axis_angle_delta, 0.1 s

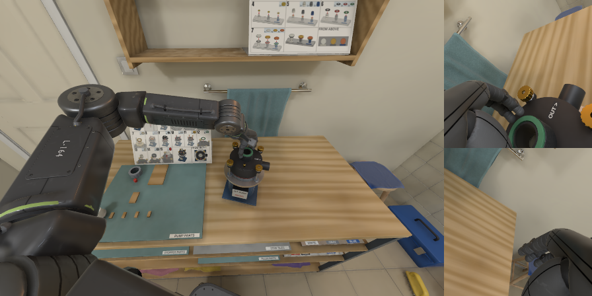R 419 -385 383, 0 0 -100, 100 0 0, 81, tips 13 -10 103, 18 89 104, 3 90 105, -11 90 102, -24 88 86. L 539 61 244, 0 0 -100, -91 42 0, 54, tips 13 -6 105, 20 -73 106, 5 -72 106, -8 -34 52, -18 -34 47. Base. Head 18 42. Camera 133 24 615, 71 23 -67, 31 -95 0

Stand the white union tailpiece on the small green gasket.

right position: 0.0 0.0 0.0
left gripper: 5.4; thumb: 0.0 0.0 0.0; index: 0.0 0.0 0.0; middle: 0.0 0.0 0.0; ring: 0.0 0.0 0.4; little: 0.1 0.1 0.3
